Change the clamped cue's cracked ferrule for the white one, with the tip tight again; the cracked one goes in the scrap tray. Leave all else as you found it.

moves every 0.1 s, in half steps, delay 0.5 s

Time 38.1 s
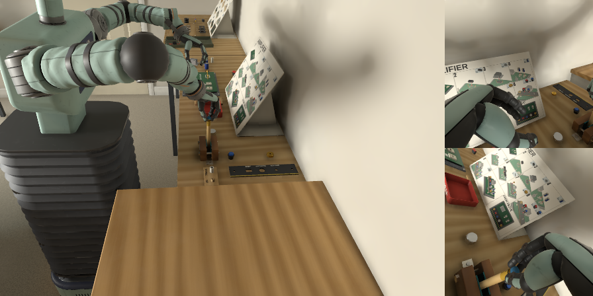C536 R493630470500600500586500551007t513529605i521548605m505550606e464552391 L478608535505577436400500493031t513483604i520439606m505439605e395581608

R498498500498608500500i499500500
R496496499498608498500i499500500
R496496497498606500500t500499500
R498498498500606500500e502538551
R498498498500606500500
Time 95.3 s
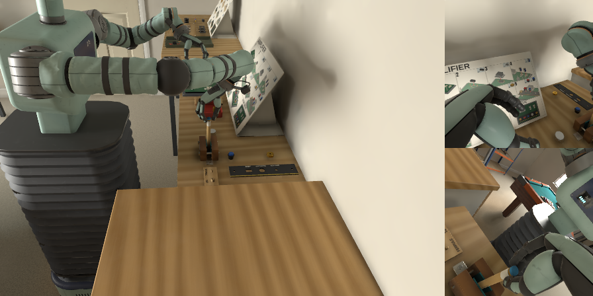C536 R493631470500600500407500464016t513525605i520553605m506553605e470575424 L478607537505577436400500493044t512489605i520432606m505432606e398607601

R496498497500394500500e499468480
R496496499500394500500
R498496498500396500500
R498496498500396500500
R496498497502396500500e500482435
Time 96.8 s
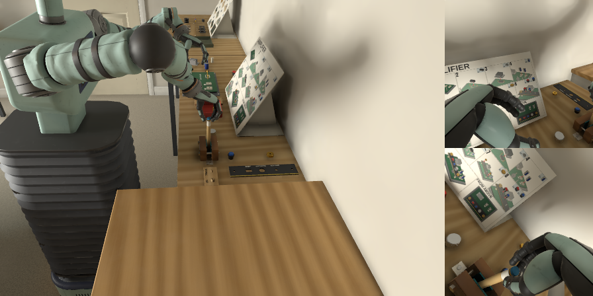C536 R492631470500600499595500531016t513525605i520553605m506554605e466550400 L478607537505577436400500493044t512489605i520432606m505432606e398607601

hold
R498498498500504500500t500503500i500497500m500498500
R498498498500506500500t500505500i500495500m500496500
R498498498500506500500t500505500i500495500
R498498498500510500500t500505500i500495500m500496500
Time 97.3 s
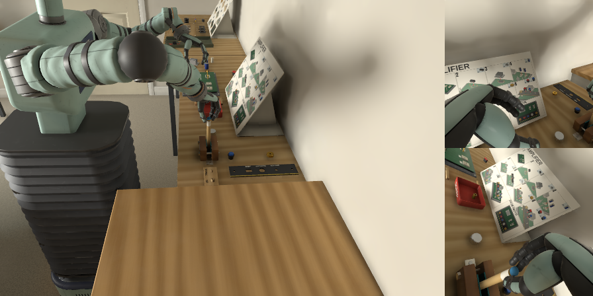C536 R493631470501600500577499563016t513525605i520553605m506554605e463551390 L478607537505577436400500493044t512489605i520432606m505432606e398607601

R498498498500520500500t499500500i500499500m500496500
R498498498500536500500t500504499i499498499m500499500
R498498498500566502500t501510497i499495498m499497498
R498498500500594500500t502515494i498493497m499495496
R498496500498604498500t502515494i498492497m499494497
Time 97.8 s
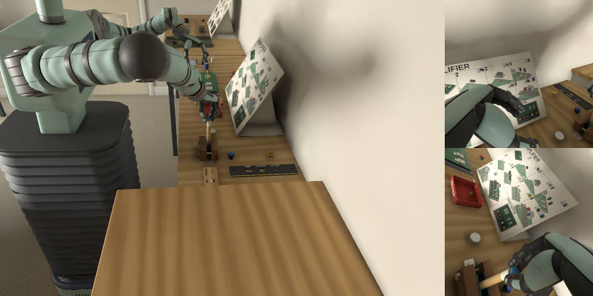C536 R493631470500600500580500560008t513529605i520549606m506550605e463551390 L478607537505577436400500493044t512489605i520432606m505432606e398607601

R500496500498606500500i498492497
R500496498500606500500
R500496498500606498500
R500496498498606500500
R499496496498606500500e501528559
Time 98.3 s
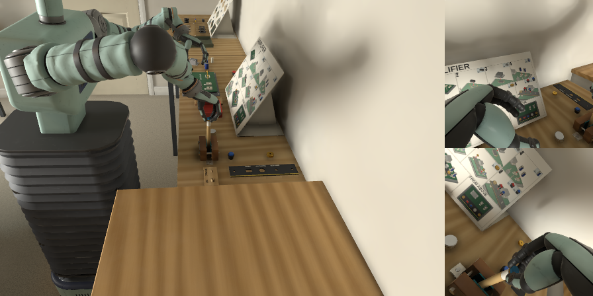C536 R493631470500600500600500504005t512531604i520548605m505548604e466551400 L478607537505577436400500493044t512489605i520432606m505432606e398607601

R499496496500606500500
R498496498500606500500
R499496496500606500500
R499496496500604500500
R498496498500604500500t504515495e503548505
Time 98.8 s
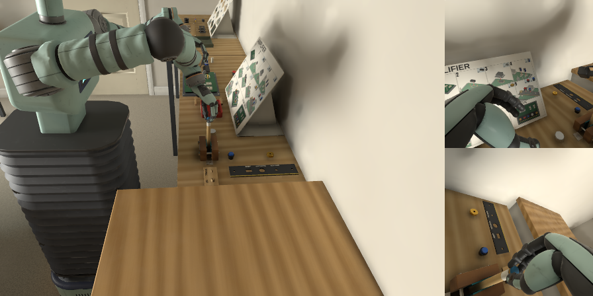C536 R493631470500600500555500417005t511531604i520547605m505548604e468553423 L478607537505577436400500493044t512489605i520432606m505432606e398607601

R496496497500604498500
R497498495500604498500
R497498495500604500500
R497498495502604500500
R496498497502606500500
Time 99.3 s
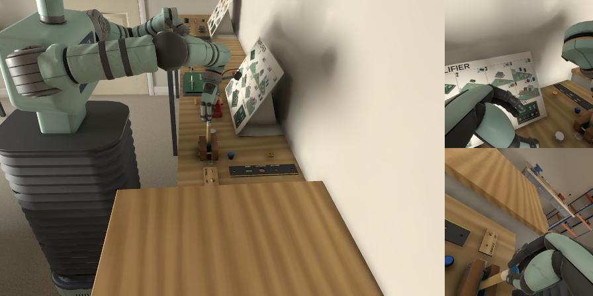C536 R493631470500600500457500410004t511531604i520548605m505548604e468562432 L478607537505577436400500493044t512489605i520432606m505432606e398607601

R496498497500606500500
R496498497500606500500e484586423
R496496497500606500500
R496496497500606500500
R496498499500606500500i498491497e456590445
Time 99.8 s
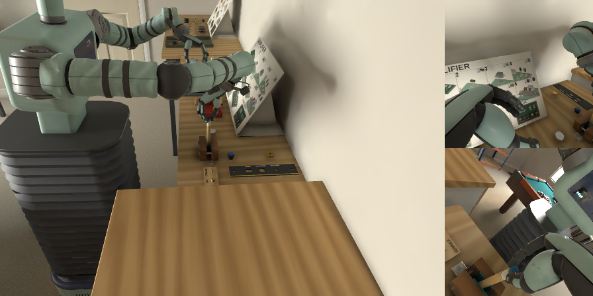C536 R493631470500600500401500489004t512531604i520548605m505548604e471577422 L478607537505577436400500493044t512489605i520432606m505432606e398607601

R496498499500606500500
R496498499500606500500
R496498499502606500500e453566479
R496498499502606500500
R498496500502600500500
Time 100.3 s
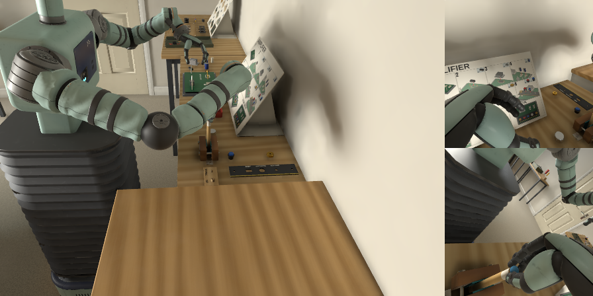C536 R493631470501600499439501579004t512531604i520548605m505548604e465599401 L478607537505577436400500493044t512489605i520432606m505432606e398607601

R498496500502562500500
hold
hold
hold
R500496500500494500500t502511496i498493497m500497498
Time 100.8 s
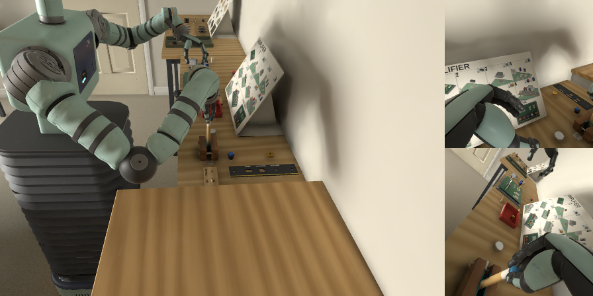C536 R493631469500600500535500594004t512531604i520548606m504548604e452619392 L478607537505577436400500493044t512489605i520432606m505432606e398607601

R500496500500486500500t501504499i499498499m500499500
R498496500498476500500t500499500i500501500m500501500
R498498500498462500500t500499500i500501500m500502500
R498498500500432500500t500499500i500502500m500502500
R498498498500404502500t500498500i500502500m500503500e533458511
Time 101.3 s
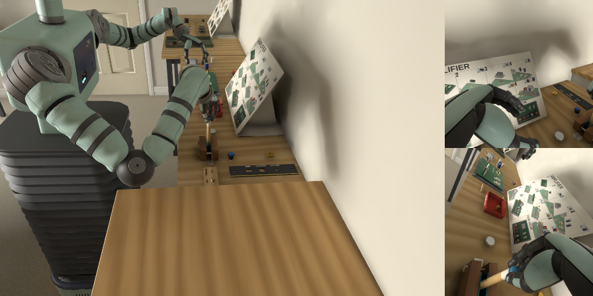C536 R493631469500600500551500586004t512531604i520548606m504548604e450621392 L478607537505577436400500493044t512489605i520432606m505432606e398607601

R500498498500394502500t499497499i500503500m500504500
R500496500502394500500m500503500
R498496498502394500500t500498500i500503500m500501501
R498496498500392500500i500502500
R498494500500392498500i500501500m501500501
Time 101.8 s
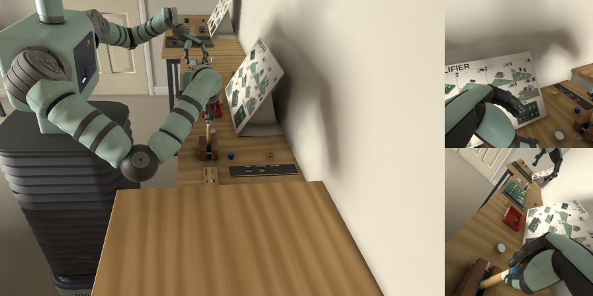C536 R493631470500600499509501600009t513528605i520550606m504550604e453617392 L478607537505577436400500493044t512489605i520432606m505432606e398607601

R498494500500394498500
R498496500500392498500
R498496500500392500500
R498498500500392500500
R498498498500392498500e493448570
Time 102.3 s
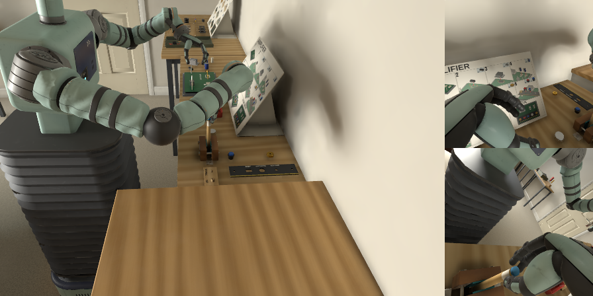C536 R493631470500600499419500559016t512525604i520554606m504553605e466597402 L478607537505577436400500493044t512489605i520432606m505432606e398607601

R496498497500392498500
R494498497500392500500
R496498497500392500500
R496498497500392500500
R496498497500392500500e498466488
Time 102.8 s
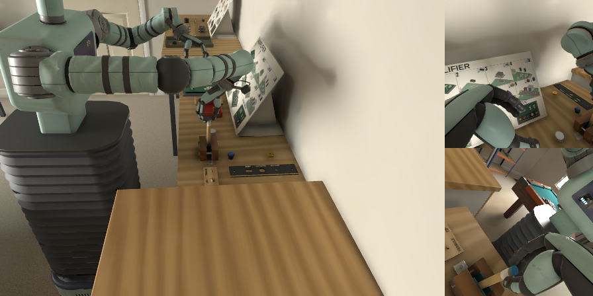C536 R493631470500600500408500461016t513525604i520554606m505553606e470574425 L478607537505577436400500493044t512489605i520432606m505432606e398607601

R496498497500392500500
R496496499500394500500
R496496497500396500500
R498498498500394500500e501478443
R498498498502394500500
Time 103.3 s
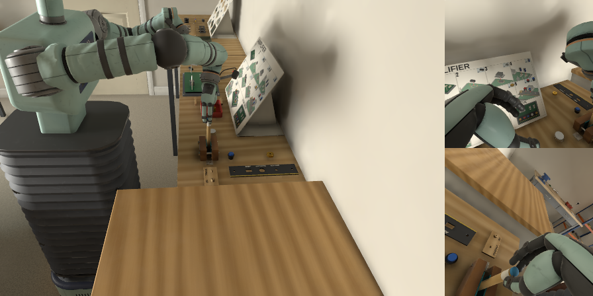C536 R493631470500600500487500401016t513525604i520554606m505553606e468561432 L478607537505577436400500493044t512489605i520432606m505432606e398607601

R496496497502396500500
R496496497500402500500
R496498497500440500500
R498498498502482500500
hold
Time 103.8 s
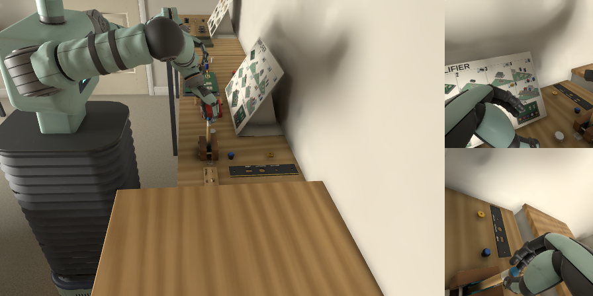C536 R493631470500600499579500439016t513525604i520554606m505553606e468552421 L478607537505577436400500493044t512489605i520432606m505432606e398607601

hold
R498498498500504500500t500503500i500496500m500496500
R499498496500506500500t500505500i500494500m500494500
R499496496500506500500t500505500i500494500m500494500
R498496498500510500500t500505500i500493500m500494500
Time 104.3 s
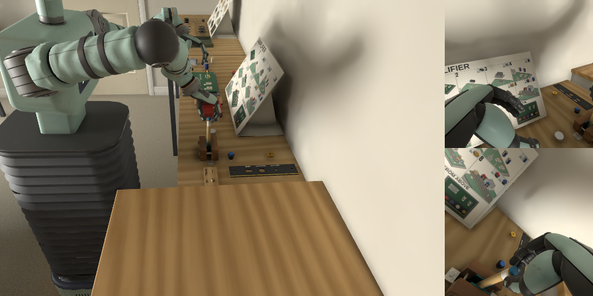C536 R493631470500600500600500492016t513525604i520554606m505553606e467550407 L478607536505577436400500493044t512489605i520432606m505432606e398607601

R498498500500522500500t500501499i499498499m500498499
R498498500500536500500t501508497i498495498m500495497
R498498500500564500500t502515494i498493496m499493495
R498496498500590500500t503519493i498491496m499491495e505516559
R498496500500598498500
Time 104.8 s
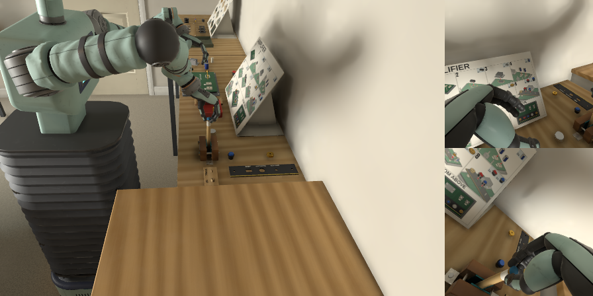C536 R493631470500600500599500488008t513528605i521549606m506549606e467550407 L478607537505577436400500493044t512489605i520432606m505432606e398607601

R498496500500600498500
R498496498500600500500
R500496498500602500500
R500496498500600500500e501536533
R498496498500600498500
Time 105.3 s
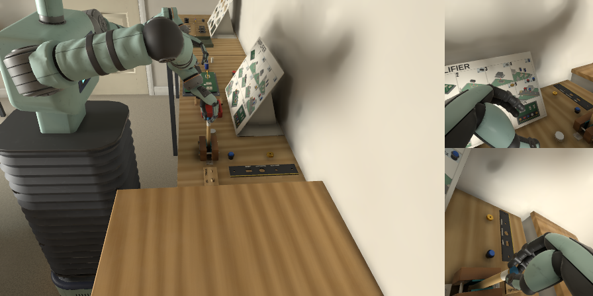C536 R493631470500600500576500435004t512530604i520547605m505547605e468552418 L478607537505577436400500493044t512489605i520432606m505432606e398607601

R500496498500600498500
R501496496500600500500
R499496496500598500500
R499498496500598500500e507552471
R499498496500598498500
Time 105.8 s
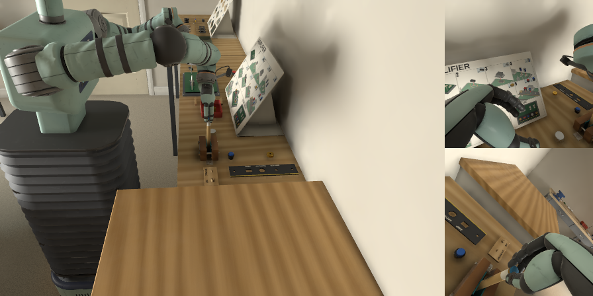C536 R493631470500600500489500401004t512530604i520548605m505547605e468559431 L478608537505577436400500493044t512489605i520432606m505432606e398607601

R499498496500600498500
R497498495500600500500
R497498495500600500500
R496498497500600498500
R496498497502600498500e475586423
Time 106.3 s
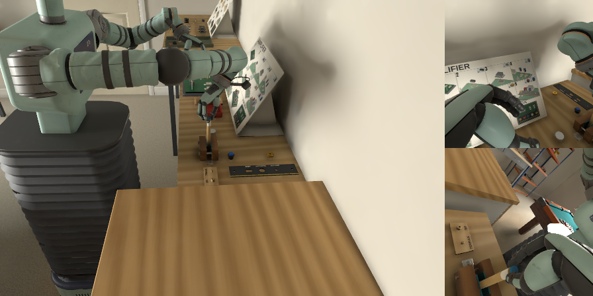C536 R493631470500600500412500453004t512531604i520548605m505547605e470571429 L478607537505577436400500493044t512489605i520432606m505432606e398607601

R496496497502602500500
R496496497500602500500t509517493
R496498497500600498500e457580453
R496498497500594498500
R496496497502558500500t512515494i497490496
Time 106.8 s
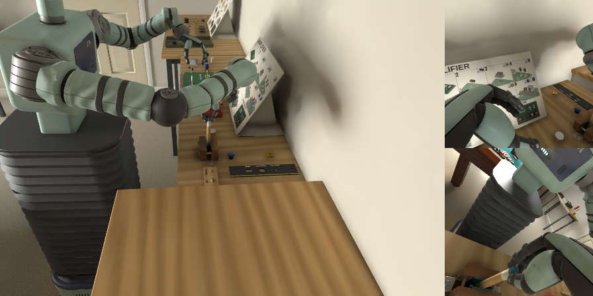C536 R493631470500600499411500545003t509531604i520547605m505547605e469588409 L478607537505577436400500493044t512489605i520432606m505432606e398607601

hold
R494496497500502498500
hold
Rt513513495i498488495
Rt511510497i498491497m500497499
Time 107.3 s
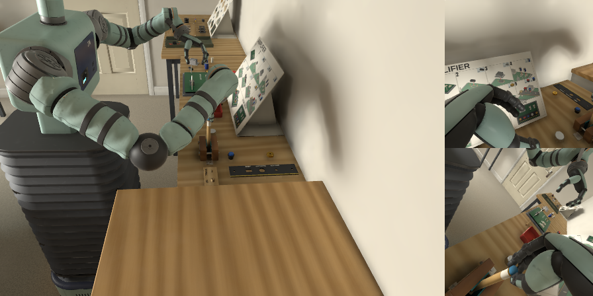C536 R494631470500600500481500598000t507534602i520548605m505546604e459610394 L478607537505577436400500493044t512489605i520432606m505432606e398608601

R494494497t504503499i499497499m500499499
Rt500499500i499501500m500501500
R494494499i500501500m500502500
R494492499t500498500i500501500m500502500
R494488499t500498500i500501499m500502500
R494484499t501494500i499504499m500507500
R494470497t503487501i500511499m500515500
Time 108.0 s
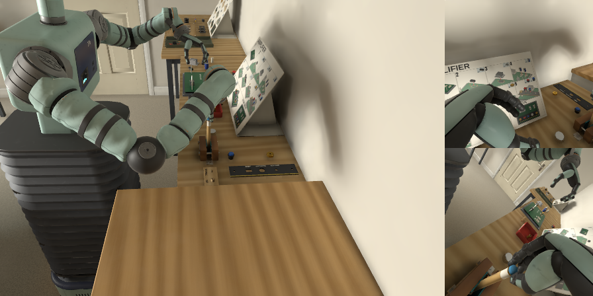C536 R494631470500600500485499599000t507534602i520550606m505544603e457612393 L478607537505577436400500493044t512489605i520432606m505432606e398607601

R497456491501498494500t504482502i500516500m500523500
R501446478502498488500t504480502i500517500m500520501
R504442462503500482500t503482501i500515500m500516501
R506440446506500475500t502488500
R508442432507498469500
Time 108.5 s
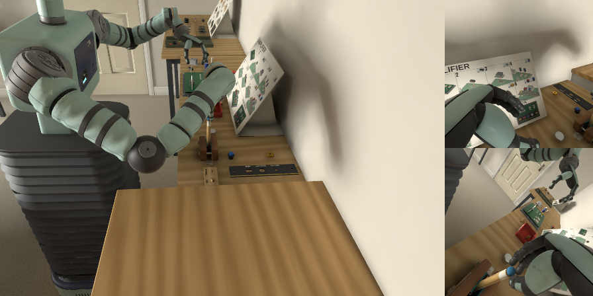C536 R493629469500600500485500599011t507529603i520554605m505550604e458611393 L478607537505577436400500493044t512489605i520432606m505432606e398607601

R510444425507498465500
R512444425510500463500e466498446
R510450433509500469500
R509458445506500473500
R506470460503500480500
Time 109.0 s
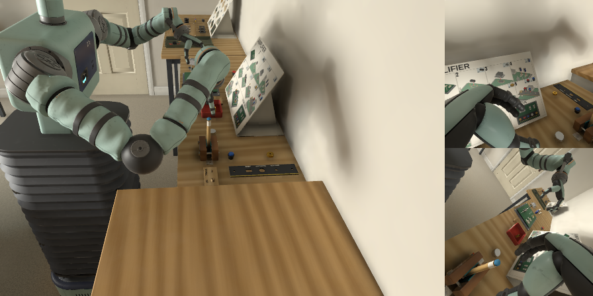C536 R495614460517598504484499599059t512504605i520576605m505576605e458605385 L478607537505577436400500493044t512489605i520432606m505432606e398608601

R504480474502500488500
hold
R498496498
hold
hold
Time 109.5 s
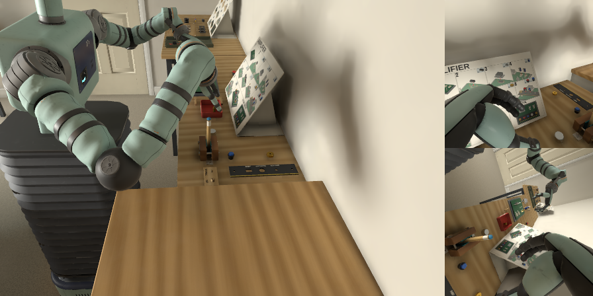C536 R499600442546588511483496598061t512503605i520576605m505576605e449604371 L478607536505577436400500493044t512489605i520432606m505432606e398607601

hold
hold
hold
hold
hold
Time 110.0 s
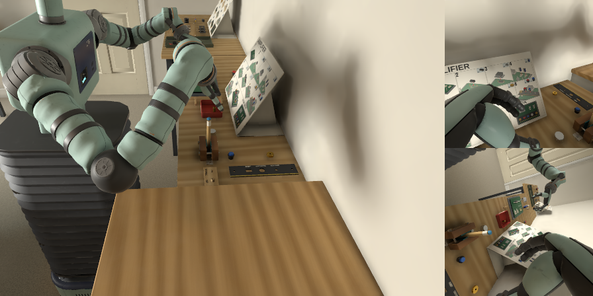C536 R500599440548587512483496598061t512503605i520576605m505576605e447603368 L478607536505577436400500493044t512489605i520432606m505432606e398607601

hold
hold
hold
hold
hold
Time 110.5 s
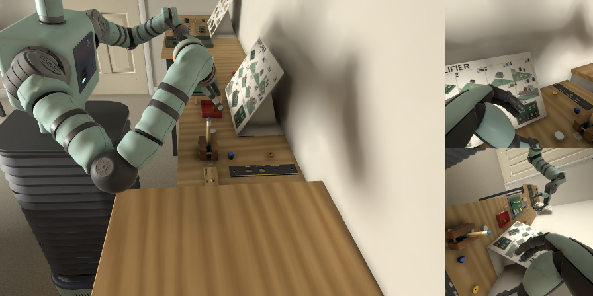C536 R500599440548587512483496598061t512503605i520576605m505576605e447603368 L478607536505577436400500493044t512489605i520432606m505432606e398607601

done
